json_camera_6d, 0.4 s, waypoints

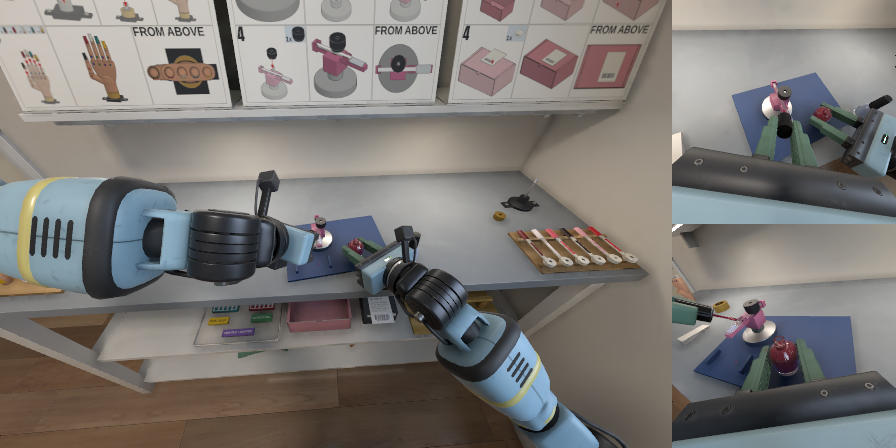R 43 52 526, -55 -31 77, 81 -40 42, 34. L -61 24 456, 30 1 95, 92 27 -29, 19. Base. Head -1 43. Camera 1209, 0 -73 -68
{"right": {"position": [0.043, 0.052, 0.526], "rotation": [-0.179, -0.860, -0.477, 0.815, -0.401, 0.418], "gripper": 0.034}, "left": {"position": [-0.061, 0.024, 0.456], "rotation": [0.263, -0.962, -0.072, 0.918, 0.272, -0.289], "gripper": 0.019}, "base": [0.000, 0.000, 0.000], "head": [-0.026, 0.752]}

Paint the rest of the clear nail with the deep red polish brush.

{"right": {"position": [0.043, 0.056, 0.529], "rotation": [-0.176, -0.868, -0.464, 0.821, -0.389, 0.418], "gripper": 0.020}, "left": {"position": [-0.059, 0.032, 0.449], "rotation": [0.264, -0.962, -0.070, 0.917, 0.273, -0.290], "gripper": 0.008}, "base": [-0.001, 0.000, -0.001], "head": [-0.027, 0.749]}
